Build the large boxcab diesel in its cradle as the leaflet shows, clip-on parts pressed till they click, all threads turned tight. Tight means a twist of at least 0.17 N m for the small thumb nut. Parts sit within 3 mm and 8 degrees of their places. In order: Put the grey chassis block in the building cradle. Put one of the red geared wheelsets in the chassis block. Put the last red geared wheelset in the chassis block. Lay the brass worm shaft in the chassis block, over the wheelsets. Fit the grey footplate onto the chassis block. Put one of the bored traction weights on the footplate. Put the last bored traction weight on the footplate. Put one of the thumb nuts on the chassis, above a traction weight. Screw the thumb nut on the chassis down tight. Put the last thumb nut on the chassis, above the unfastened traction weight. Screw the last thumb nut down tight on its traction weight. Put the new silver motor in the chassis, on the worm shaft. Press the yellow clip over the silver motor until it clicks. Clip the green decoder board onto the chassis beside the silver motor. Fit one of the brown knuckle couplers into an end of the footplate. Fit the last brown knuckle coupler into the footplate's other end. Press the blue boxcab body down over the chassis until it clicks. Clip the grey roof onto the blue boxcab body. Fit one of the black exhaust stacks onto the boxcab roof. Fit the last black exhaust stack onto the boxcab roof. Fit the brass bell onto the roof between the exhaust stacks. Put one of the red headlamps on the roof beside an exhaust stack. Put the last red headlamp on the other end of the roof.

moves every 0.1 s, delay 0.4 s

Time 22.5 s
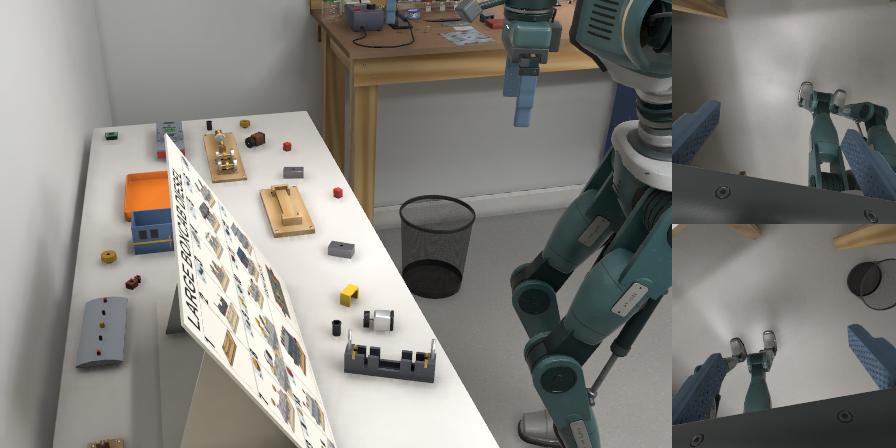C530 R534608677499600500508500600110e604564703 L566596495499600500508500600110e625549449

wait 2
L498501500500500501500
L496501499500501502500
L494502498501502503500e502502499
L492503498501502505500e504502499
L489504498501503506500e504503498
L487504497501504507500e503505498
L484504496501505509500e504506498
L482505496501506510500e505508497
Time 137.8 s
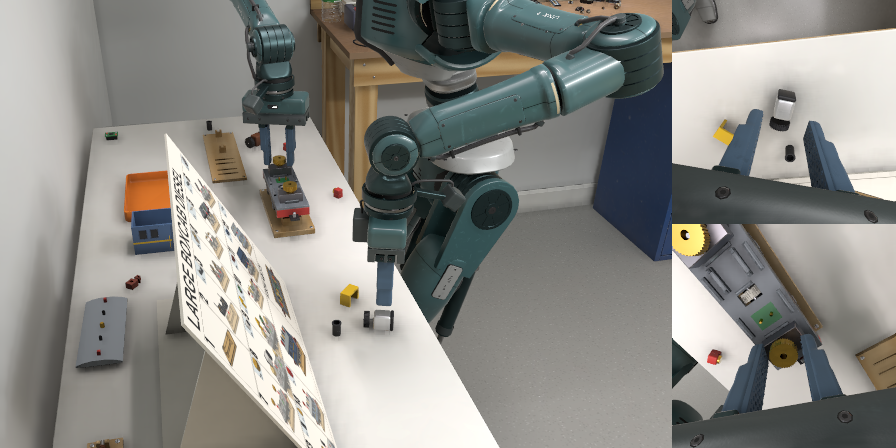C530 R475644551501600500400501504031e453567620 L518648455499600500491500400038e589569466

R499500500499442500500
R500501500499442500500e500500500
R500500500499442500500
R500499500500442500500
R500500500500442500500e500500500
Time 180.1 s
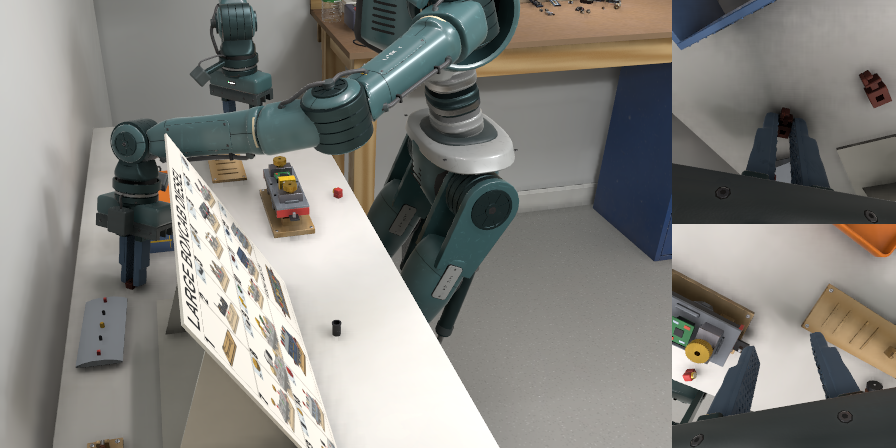C530 R456638567500600500422500563051e450563636 L424660480489597477591501459012e502593478

R462507540500547500500
R462506540501547500504
R463507541501547500500
R462506541501546501504e506502521
R462506540501546501500e505502516
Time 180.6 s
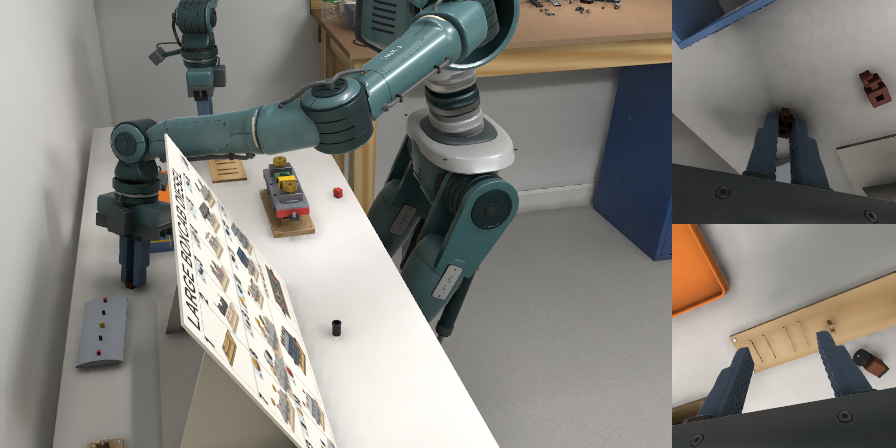C530 R435642590500600499502501600058e450563658 L424660480489597477591501459012e502593478

R462506540500547501504e504503513
R462507541500547500500
R462506541501547500504
R462506541501547501500
R462506540501546501504e498509497
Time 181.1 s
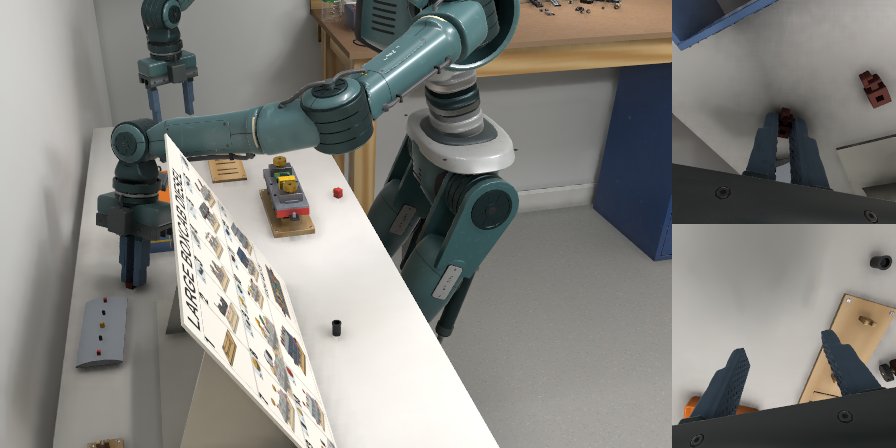C530 R414645613500600500580500560070e453565671 L424660480489597477591501459012e502593478

R462506540501546501500e496509491
R464506537501543501500e495511487
R478504523500527501500
R493501507
hold
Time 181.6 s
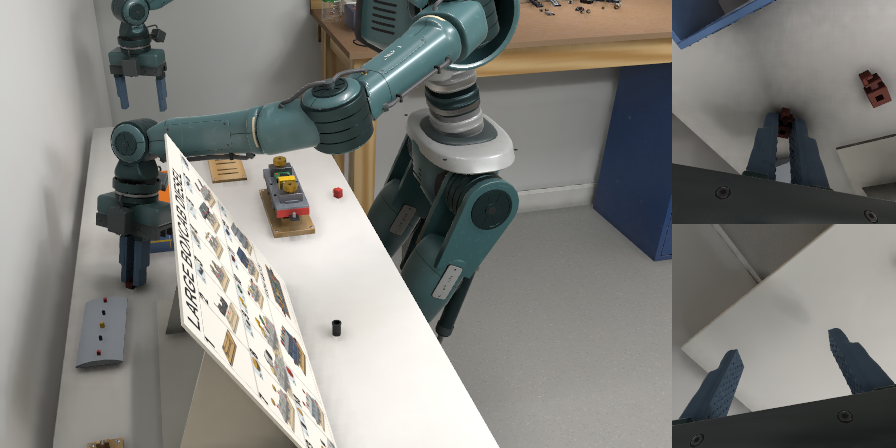C530 R393649636500600500597500474078e454570674 L424660480489597477591501459012e502593478

hold
R500500500 L500487500
L502475502500503500500
L514474509500517500500
L527479516500533500500
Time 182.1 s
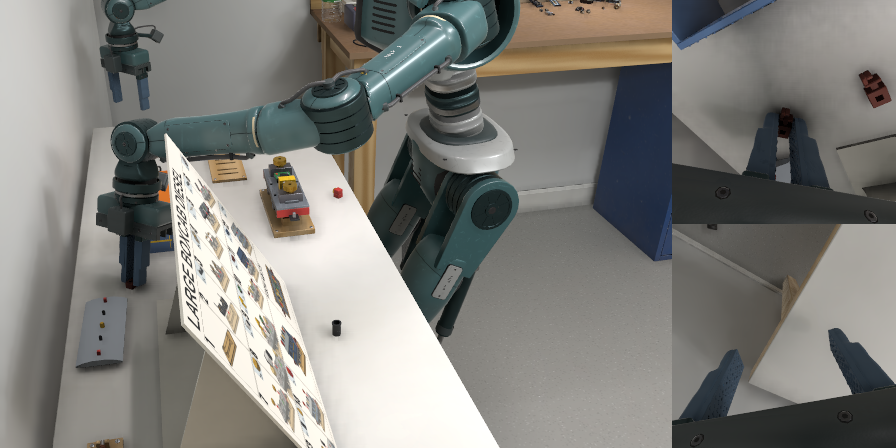C530 R385650644499600500583501444078e452573670 L424660480489597477591501459012e502593478

L535484521500544499500
L539488524501549499500e540487475
L542491526501551499500
L543491527500551499500
L543491527500551499500
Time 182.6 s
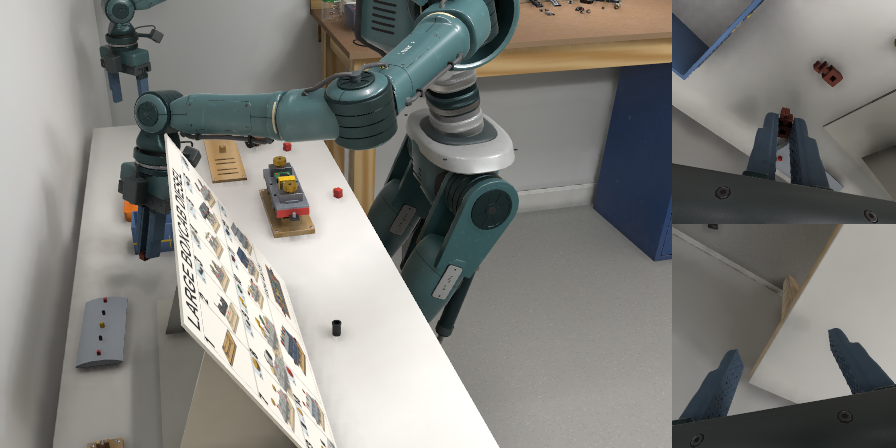C530 R385650644499600500583501444078e452573670 L432649485481596482571501430012e510588471

L543491527501551500500
L544491526501551500500
L545491526501552499500
L545492526501551499500
L544495525501549500500
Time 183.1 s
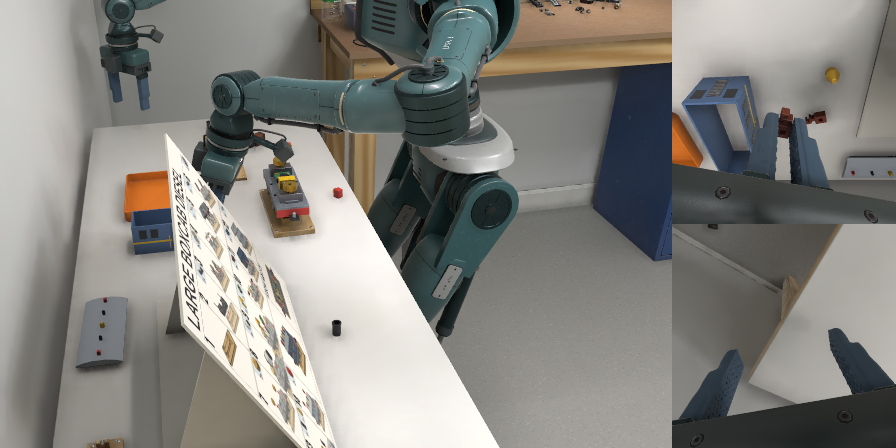C530 R385650644499600500583501444078e452573670 L455644500474597504483499401012e531582460

L537504520500542500500
L527511514500531500500
L515510508501517499500
hold
hold
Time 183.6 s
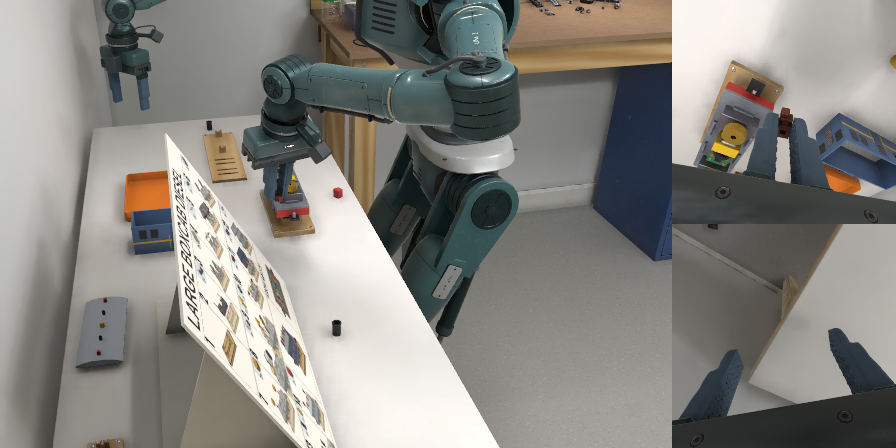C530 R385650644499600500583501444078e452573670 L479640514487596523410499456012e545579457

hold
L500507498
L500513497499500500500e498499500
L499513499
L499509501
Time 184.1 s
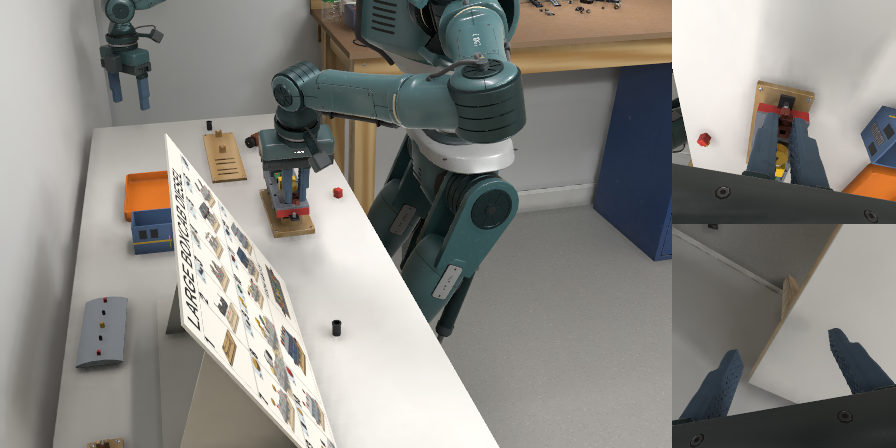C530 R385650644499600500583501444078e452573670 L484643516493596526403500477012e547580457

L500508502
L500507500
L500504500
L500501500
hold
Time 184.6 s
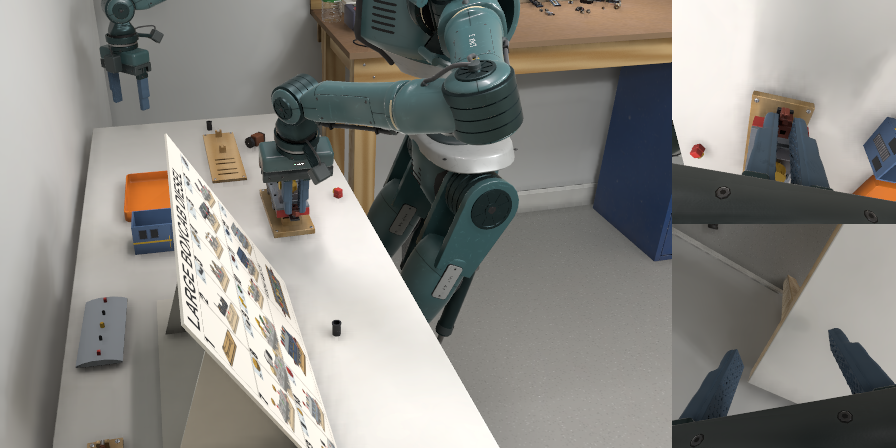C530 R385650644499600500583501444078e452573670 L484649516494597525403500477012e546580457

hold
L500502500
L500505500
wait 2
L500502500500500500512
hold
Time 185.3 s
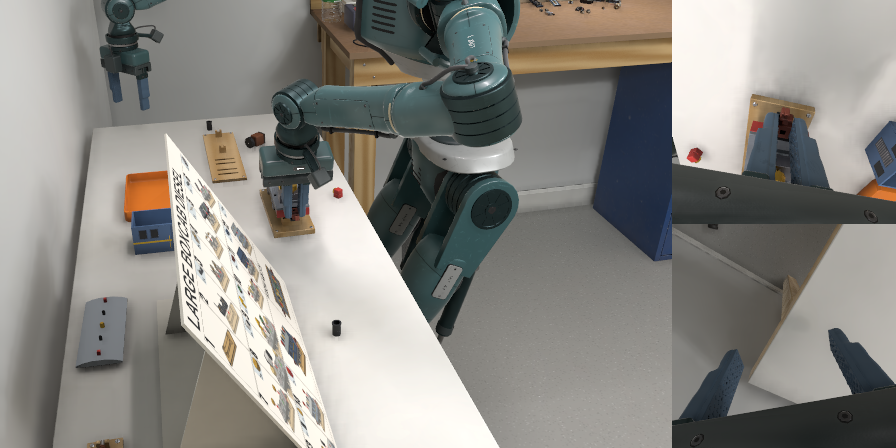C530 R385650644499600500583501444078e452573670 L484650516493597525403499477012e545581457

hold
hold
hold
hold
L500488500
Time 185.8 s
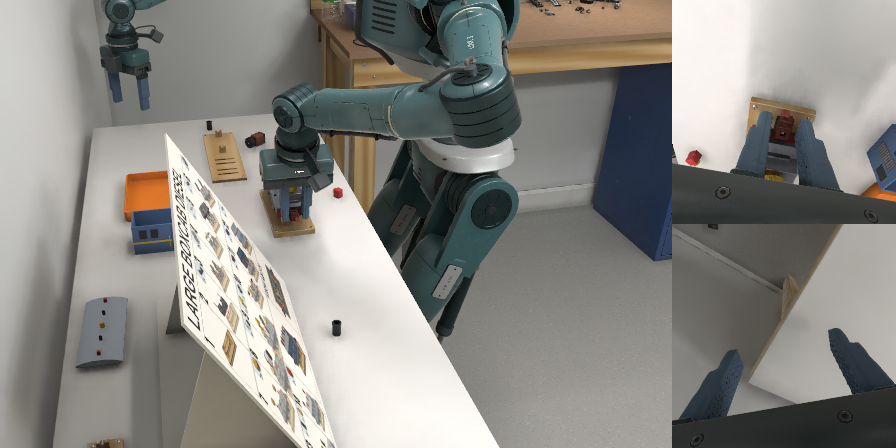C530 R385650644499600500583501444078e452573670 L484652516494597525403500477024e545581457

L498478499
L491479493497499499500
L480485486493497498503
L469495479490496497500
L462504474487495497503
L459508471486494496500
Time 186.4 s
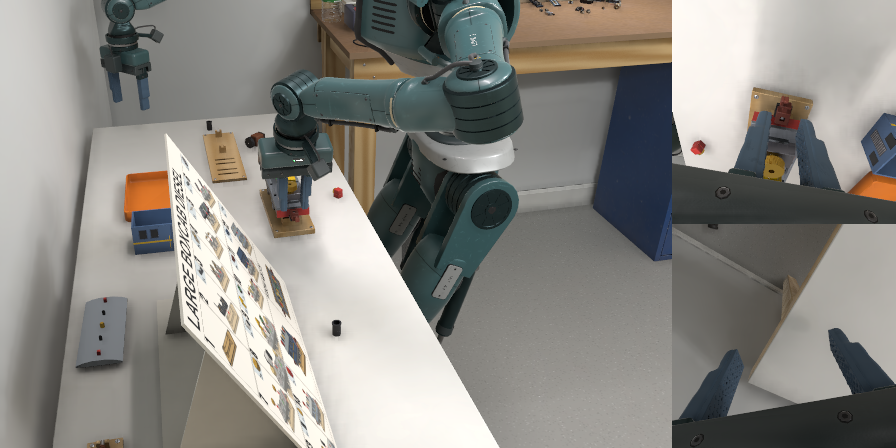C530 R385650644499600500583501444078e452573670 L483645516493597524403499476024e546580457

L458509470486494495500e458501513
L458509470485494495500
L458508470485495496503
L458508470486495495500
L461507472487495495500
